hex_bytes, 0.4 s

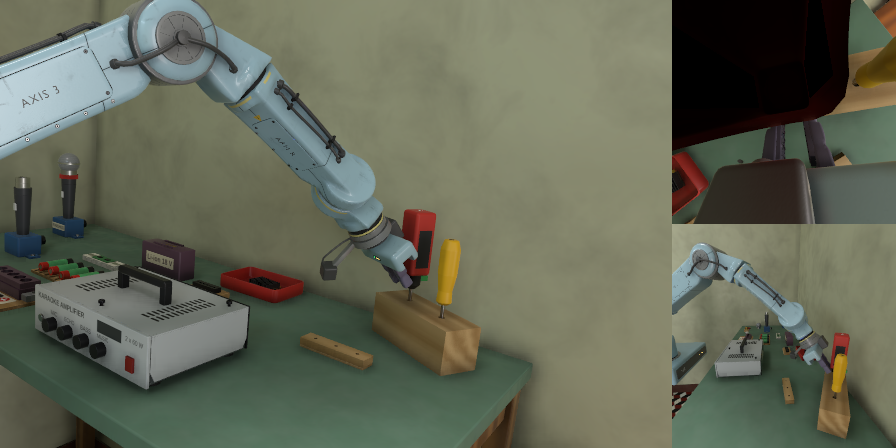R 127 238 893, 56 77 30, 48 0 -88, 18. Base. Camera 352, 2 18 98, 100 -10 0

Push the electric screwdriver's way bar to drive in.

7CF8117F8800800800FFF800800800
